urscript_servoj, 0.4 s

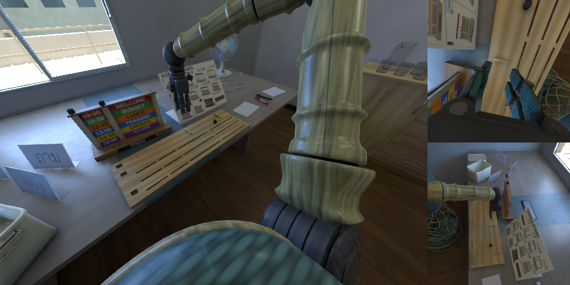R joints 149 34 23 103 -46 -63 118, 724 -304 175, 0 1 -100, -100 -3 0, 40. Torso joints 442. Camera 117 -50 545, 58 -43 -69, -59 -81 0
servoj([2.5935, 0.5925, 0.4018, 1.7987, -0.7951, -1.1063, 2.0564])
rq_move(165)
set_torso([0.442])

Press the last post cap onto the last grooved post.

servoj([2.6121, 0.7079, 0.3008, 1.8039, -0.8809, -1.0941, 1.9711])
set_torso([0.444])
